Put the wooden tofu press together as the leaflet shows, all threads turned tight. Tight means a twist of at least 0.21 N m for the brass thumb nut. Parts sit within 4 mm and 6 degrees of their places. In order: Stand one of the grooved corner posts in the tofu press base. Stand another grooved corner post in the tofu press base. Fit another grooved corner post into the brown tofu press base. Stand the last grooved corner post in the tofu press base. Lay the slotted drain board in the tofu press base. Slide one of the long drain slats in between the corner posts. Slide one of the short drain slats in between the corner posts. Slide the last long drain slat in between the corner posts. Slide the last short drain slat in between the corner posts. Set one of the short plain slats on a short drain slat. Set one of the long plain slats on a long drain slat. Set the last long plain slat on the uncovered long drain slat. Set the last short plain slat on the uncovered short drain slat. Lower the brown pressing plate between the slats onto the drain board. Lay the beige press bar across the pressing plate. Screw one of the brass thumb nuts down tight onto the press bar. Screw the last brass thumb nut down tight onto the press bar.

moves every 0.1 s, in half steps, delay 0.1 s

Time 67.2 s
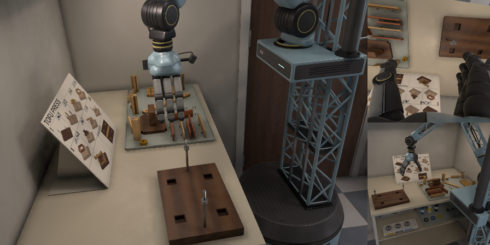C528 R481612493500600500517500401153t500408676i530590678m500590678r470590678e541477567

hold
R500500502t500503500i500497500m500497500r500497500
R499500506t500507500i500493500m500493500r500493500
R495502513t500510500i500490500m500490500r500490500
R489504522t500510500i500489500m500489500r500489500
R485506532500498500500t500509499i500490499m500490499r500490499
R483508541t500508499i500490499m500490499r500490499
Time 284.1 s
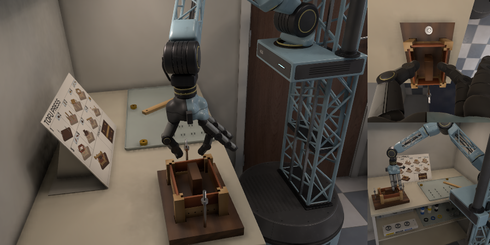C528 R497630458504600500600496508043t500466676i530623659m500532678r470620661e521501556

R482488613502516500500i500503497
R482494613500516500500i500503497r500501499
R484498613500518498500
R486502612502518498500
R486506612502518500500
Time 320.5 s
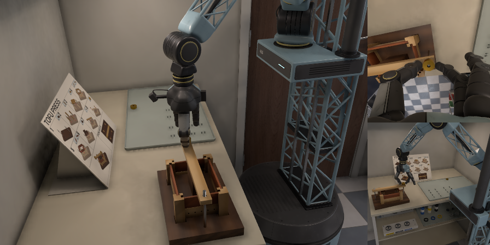C528 R496632472500600500489500599035t500470676i530599674m500528678r470601674e568487522

R500498502500408500500t500499500i500519487r500516489
R500498500500408500500i500513491r500513490
R500500500500408500500i500508493
R500500500500408500500i500505496r500505496
R500500500500408500500
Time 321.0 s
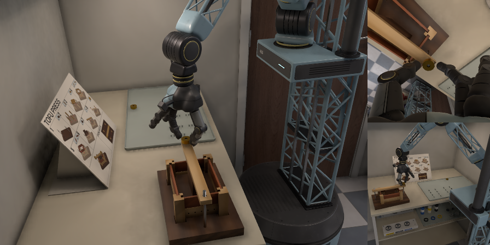C528 R495632472500600500417500556040t500468675i530622659m500530678r470623659e560485529

R500498500500408500500i500502499r500501499
R500500500500408498500
R500500500500408498500
R500500500500408500500r500503497
R502498500498408500500
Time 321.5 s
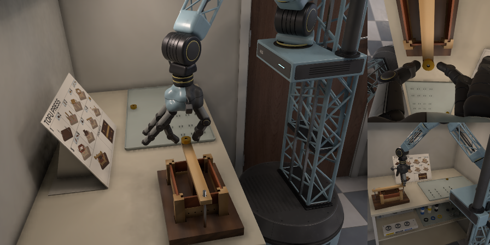C528 R495632472500600500404500473040t500468675i530624658m500530678r470621660e551485537

R502498500500408500500
R500500502500408500500
R500502500500408500500
R500500500500408500500
R500500500500408500500
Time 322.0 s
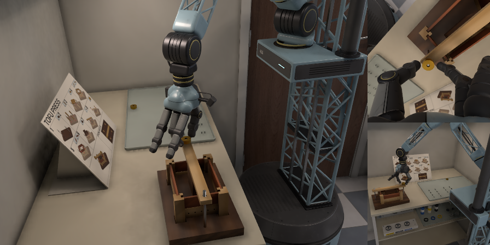C528 R496632472500600500458500409040t500468675i530623658m500530678r470622659e543486545

R500500500500408500500
R500500502500408498500
R500500502500408498500
R502500500500408500500
R502500500500408500500
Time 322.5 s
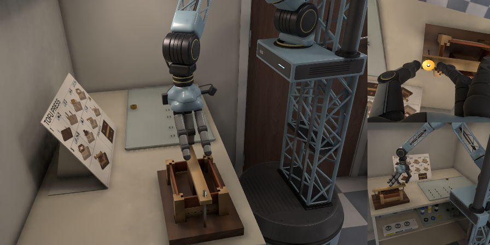C528 R496632472500600500542500409040t500468675i530623658m500530678r470622659e534489553

R500500500500408500500
R500500502500408500500
R500500502498408500500
R502500500500408500500e462524535
R500502502500408500500
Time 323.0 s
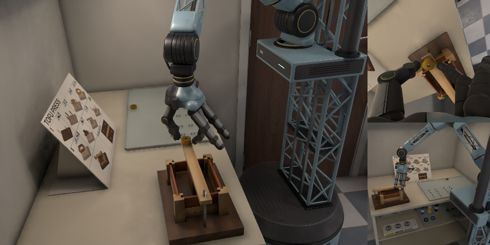C528 R496632472500600500596500473040t500468675i530623658m500530678r470622659e525494561

R498500500500408500500
R500500502500408500500
R500500500500412500500
R500502500500428500500
R500500500500448500500
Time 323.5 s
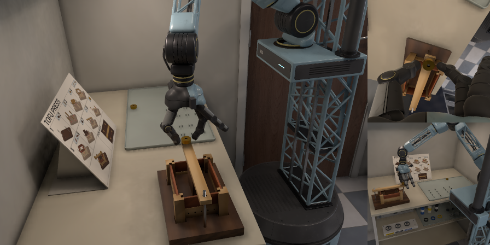C528 R496632472500600500585500553040t500468675i530623658m500530678r470622659e517501567

R502500500500472500500
hold
hold
Rt500501500m500498500r500502498
Rt500504500m500495500
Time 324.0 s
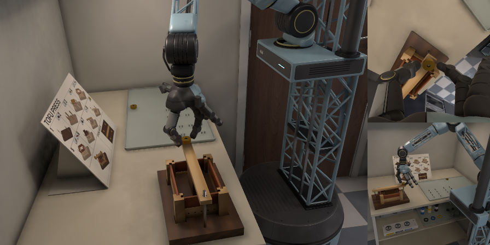C528 R496632472500600500574500567039t500468675i530623658m500530678r470622659e516502568

R502500502t500508500m500491500
Rt500511500m500489500r500503497
Rt500502500i500501499m500496499r500503497
R502500500500502500500t500507497i500498501m500489495r500501499
R502500500500518500500t500514494i500495504m500478490r500497502
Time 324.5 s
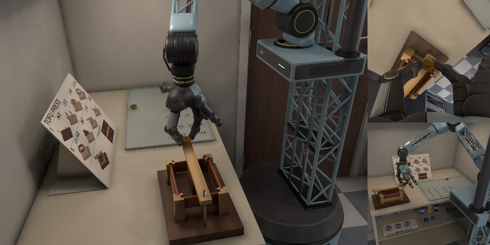C528 R496632472500600500574500567027t500473676i530622659m500523678r470620661e516501568

R500500500500540500500t500518493i500492506m500474488r500494505
R500498500500564500500i500493505m500475490r500493505
R500498500500582500500t500518494i500495503m500474490r500495504
R500498500500592500500i500498501r500496503
R500498500500594500500m500474489r500494504
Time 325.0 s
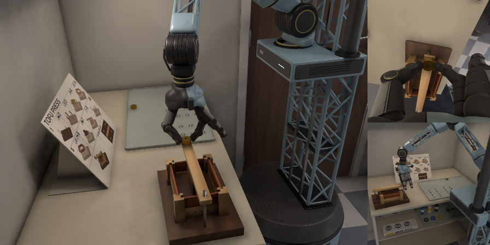C528 R496632472500600500599500512024t500474675i530605672m500521677r470611668e522496563

R500498500500592500500i500503498r500497502
R502498500500592500500
R500498500500592500500r500498501
R500498500500592500500
R500498500500592500500
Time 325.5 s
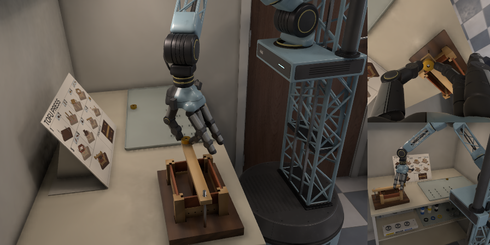C528 R496632472500600500574500432024t500474675i530604673m500521677r470606671e531491555

R500498500500592500500r500497502
R500498500500592500500
R500498500500592500500
R500498500500592500500r500499500
R500498500500592500500r500501499
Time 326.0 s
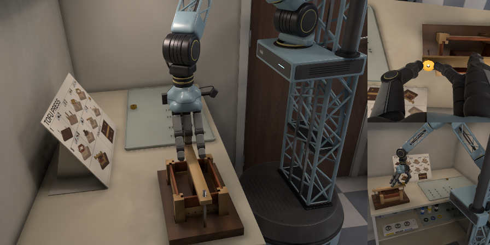C528 R496632472500600500497500400024t500475675i530604673m500521677r470603673e539487548

R500498500500592500500
R500498500500592500500r500498501
R500498500500594500500
R500498500500594500500
R500498502500592500500r500497501
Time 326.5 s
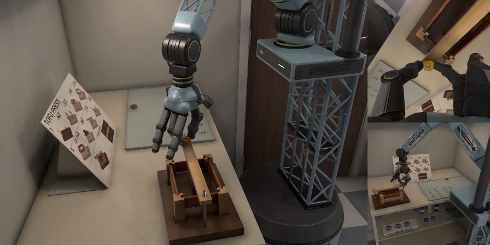C528 R495632472500600500422500438024t500474675i530604673m500521677r470601674e548485540

R500498502500592500500
R502498500500592500500
R500498500500592500500r500496501
R500498500500592500500
R502498500500592500500
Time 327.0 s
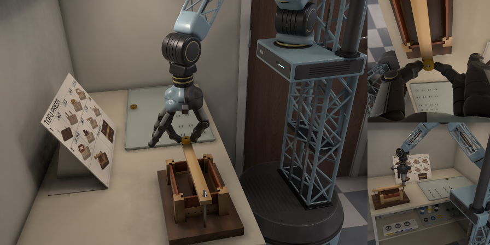C528 R495632472500600499402500519024t500475675i530605672m500521677r470596675e556485532

R502498500502592500500
R500498500502592500500
R500498500500592500500e525504477
R500498500500592500500
R500498502500592500500
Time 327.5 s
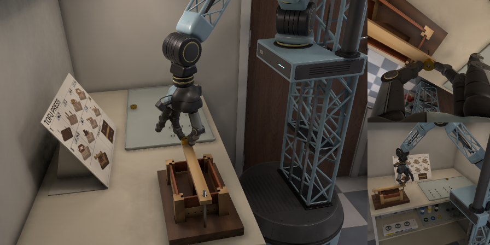C528 R496632472500600500450500587024t500475675i530605672m500521677r470595676e564486525

R502498500500592500500
R502498500500592500500
R500498500500590500500
R500498500500574500500
R500498500500552500500
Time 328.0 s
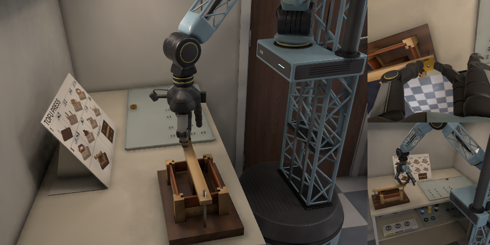C528 R496632472500600500528500596024t500475675i530605672m500522677r470595676e572489518

R500498500500528500500
hold
hold
R500496500t500513495i500502498m500480492r500499501
Rt500505499i500501499m500493498r500500501
Rt500499500i500501500m500501500r500500499
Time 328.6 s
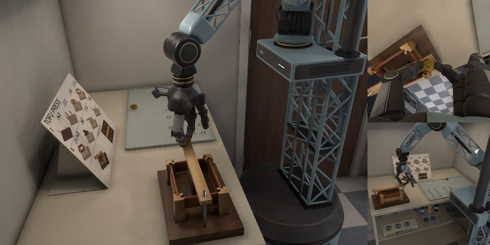C528 R496632472500600500540500592024t500475675i530603673m500522677r470595676e574489516

R500496502500496500500r500500499
R500496502500480500500t500499500
R500498502500460500500t500499500m500500499r500501500
R500500502500436500500t500497500m500502500r500502499
R500500502500418500500t500494500i500508495m500506500r500510495
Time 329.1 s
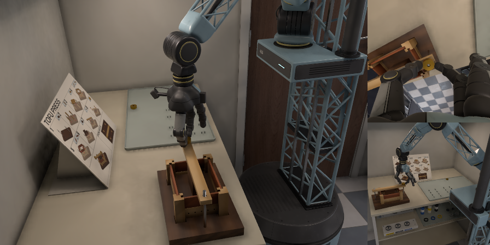C528 R496632472500600500520500598029t500472676i530605672m500525678r470596675e571488519

R500500500500410500500t500493500i500513491m500507500r500519490
R500500500500408500500t500496500i500515489m500505500r500518490
R500500500500406500500t500499500i500511491m500502500r500517488
R500498502500408500500i500506495r500512491
R500498502498408500500i500505496r500509493
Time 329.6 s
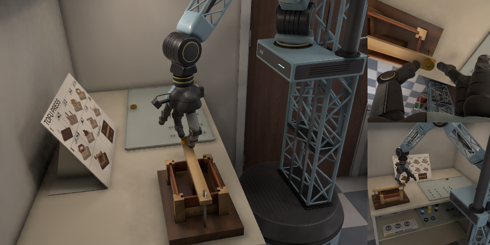C528 R496632472500600500440500580041t500467676i530619662m500531678r470617663e563485527

R500498500498408500500r500505496
R500500500500408500500i500504496
R500500500500408500500r500501499
R500500500500408500500i500502498
R500500502500408500500
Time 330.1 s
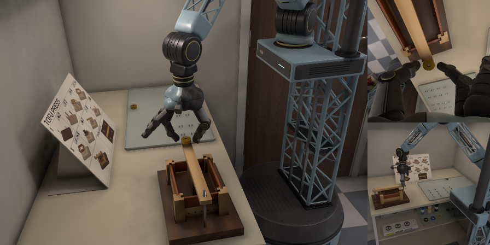C528 R496632472500600500400500506041t500467676i530624658m500531678r470624657e554484535

R500500500500408500500
R500500500500408498500
R500500500500408498500
R500500500500408500500
R502500500500408500500
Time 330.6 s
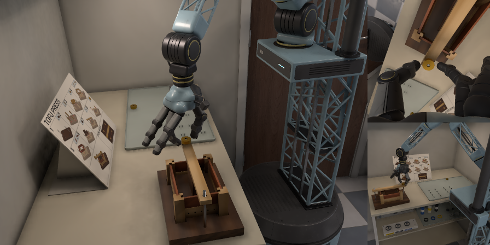C528 R496632472500600500431500428041t500467676i530625657m500531678r470624657e545485542

R502500500500408500500
R500500500500408500500
R500498500500408500500
R502500500500408500500
R502500502500408500500
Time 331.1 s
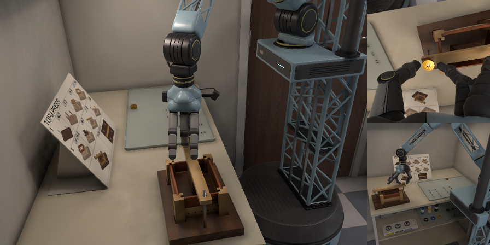C528 R496632472500600500510500400041t500467676i530625657m500531678r470624657e537487550

R500500502500408498500
R500500500500408498500
R500500500500408500500
R500500502500408500500
R500500502498408500500
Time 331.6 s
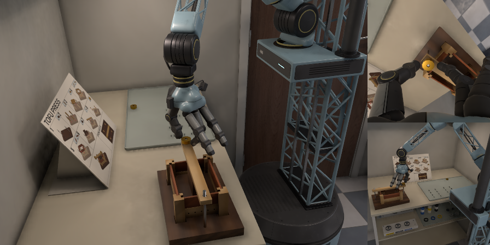C528 R496632472500600501582500443041t500467676i530625657m500531678r470624657e528492558

R500502502498408500500
R502500500500408500500
R502498500500408500500
R500500500500410500500
R498502502500412500500
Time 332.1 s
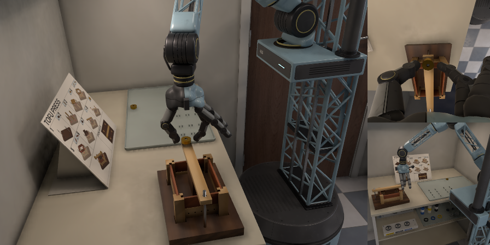C528 R496632472500600500597500525041t500467676i530625657m500531678r470624657e520498565

R502502500500426500500
R500500500500448500500
R502500500500472500500
hold
hold
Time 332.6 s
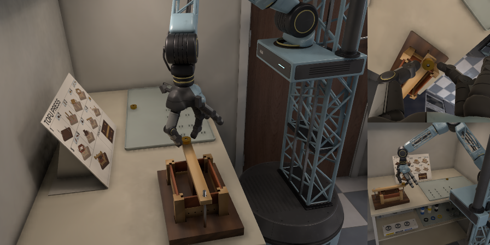C528 R496632472500600500573500569041t500467676i530625657m500531678r470624657e516501568

hold
R498500502t500503500m500497500
R498502502t500507500m500494500
Rt500510500m500491500
Rt500508500
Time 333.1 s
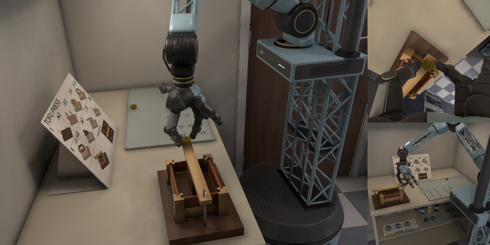C528 R496632472500600500573500568031t500472676i530625657m500526678r470624657e516502568

Rt500504498i500498502m500494498r500498501
R500500500500504500500t500510496i500493506m500485494r500493506
R500500500500520500500t500517493m500475489r500493506
R500498500500540500500i500492506m500475489r500492506
R502498500500564500500t500519493i500492506m500473489r500492506e517484487
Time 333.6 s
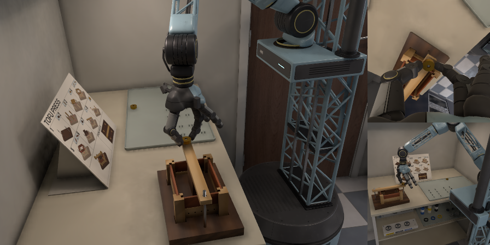C528 R496632472500600500582500557026t500474675i530618662m500523677r470617663e517500567

R502498500500582500500i500492506r500492506
R500498498500592500500i500492505r500492505
R500498498500594500500i500492505r500492505
R500498498500592500500i500492505r500492505
R500496498500592500500i500492505r500492505
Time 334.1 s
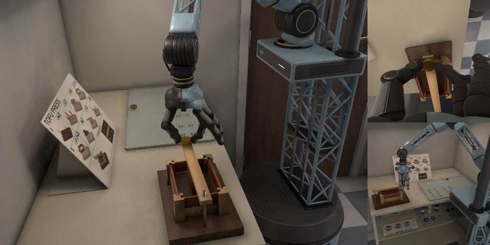C528 R496633472500600500598500478025t500474675i530606670m500523677r470605671e525494560

R500498498500592500500i500492505r500492504
R500498500500592500500
R500498500500594500500i500496502r500496502
R500496498500594500500r500496502
R498496498500592500500
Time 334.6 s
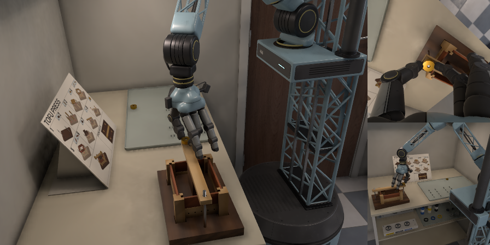C528 R496633472500600500547500412025t500474675i530598675m500523677r470597675e534489553

R498498500500592500500i500498500
R498496500500592500500
R498496500500592500500i500498501
R498498500500592500500
R498496500500594500500
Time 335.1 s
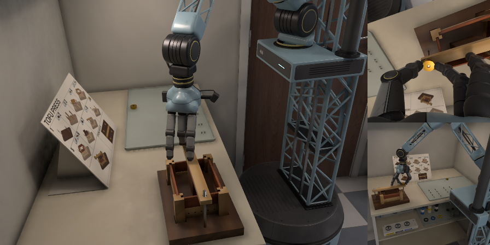C528 R496633472501600500463500407025t500474675i530596676m500523677r470595677e542486545

R498496500500594500500
R498498500502592500500
R498496502502592500500
R498496502500592500500
R500498502500592500500
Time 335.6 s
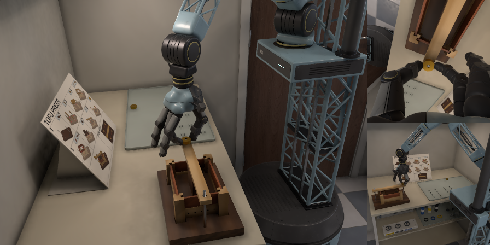C528 R496633472501600500405501468025t500474675i530595676m500523677r470595677e551485537

R500496502500594500500
R500496502500594500500
R500496502500592500500
R500498502502592500500
R500498502502592500500
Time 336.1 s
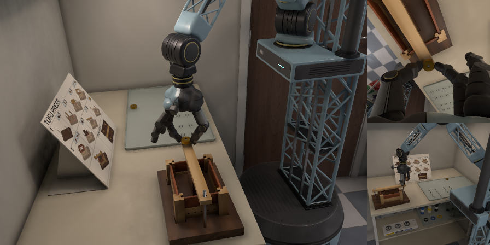C528 R495633472500600500414500551025t500474675i530595676m500523677r470595677e559485529

R500496502500592500500
R502496502500592500500
R502496502500592500500
R502496502500592500500
R502498502500594500500
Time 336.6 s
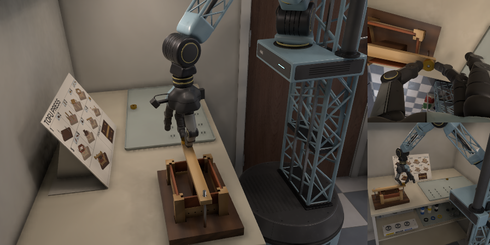C528 R496633472500600500483500599025t500474675i530595677m500523677r470595677e568487521

R502498502500590500500
R502496500500574500500
R502496500500552500500
R502496500500528500500
hold
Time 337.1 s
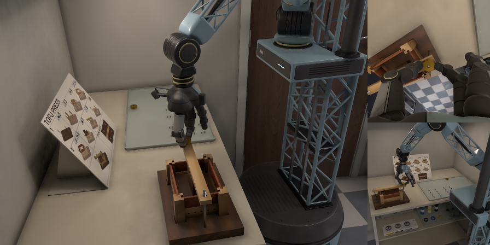C528 R496633472500600500541500591025t500474675i530595677m500523677r470595677e574490516

hold
Rt500514495m500480492
R500494502t500505499m500493498
Rt500499500m500501500
R502494500500496500500
R502496500500480500500
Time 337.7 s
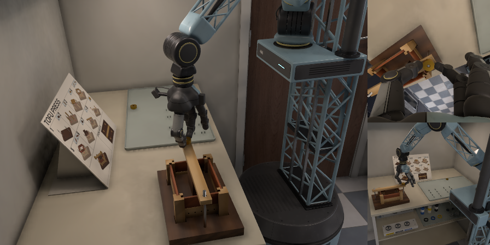C528 R496632472500600500540500592029t500472676i530595677m500525678r470595677e574489516

R500500502500460500500t500499500m500500499
R498500502500438500500t500497500m500502500
R500500500500420500500t500495500m500504500
R500498500500410500500t500496500i500504498r500504498
R500500502500408500500i500516491m500504501r500516491
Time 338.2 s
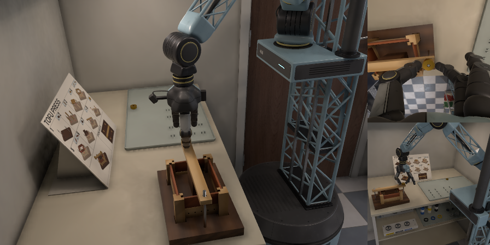C528 R496632472500600500481500598035t500469676i530595676m500527677r470595676e568487521

R500500502500410500500i500520488r500517491
R500500500500410500500t500499500i500520487r500516490
R500498498500410500500i500515489m500501500r500516489
R500498500498410500500i500510492m500501500r500513490
R500500500498410500500i500506495
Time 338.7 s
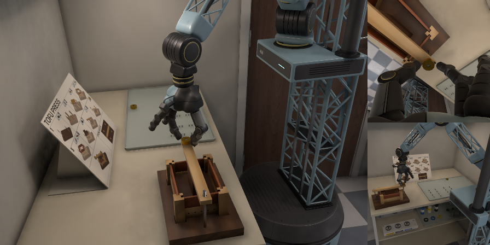C528 R496632472500600500414500551039t500468676i530621660m500530678r470621661e560485529

R500500502500410500500i500504497r500504497
R500500500500410500500
R500500500500410500500
R500500500500410500500
R500500500500410500500
